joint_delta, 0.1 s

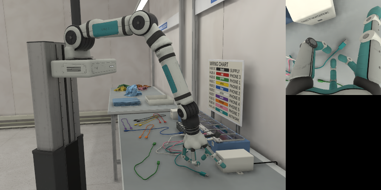R joints 11 77 80 41 19 87, 645 -57 899, 18 18 -97, -71 -66 -26, 28, tips 0 -22 133, 109 -35 133, 13 17 132, -13 18 133, -111 -36 131. Torso joints 994. Base. Camera 691 -1089 1366, -27 95 -16, 96 27 -3

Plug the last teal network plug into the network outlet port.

R491525434296548638499t500500500i504499496m500500499r501499500l498499498 B500500500
